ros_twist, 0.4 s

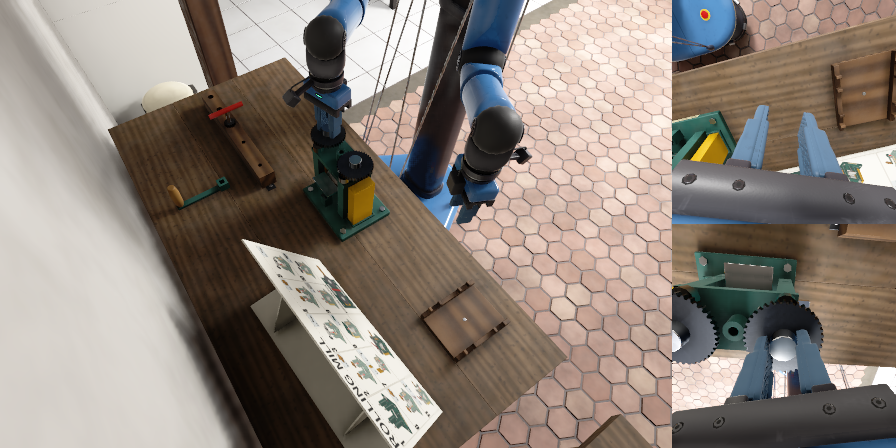R 442 139 212, 0 0 -100, 25 -97 0, 27. L 334 470 191, 0 0 -100, 42 91 0, 33. Base. Camera 796 718 880, -28 -45 -85, -83 55 -1

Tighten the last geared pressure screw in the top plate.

right_twist: {linear: {x: 0.000, y: 0.000, z: -0.003}, angular: {x: 0.00, y: 0.00, z: -1.61}}
right_gripper: {position: 0.000}
left_twist: {linear: {x: 0.000, y: 0.000, z: 0.000}, angular: {x: 0.00, y: 0.00, z: 0.00}}
left_gripper: {position: 0.032}
cmd_vel: {linear: {x: 0.000, y: 0.000}, angular: {z: 0.000}}
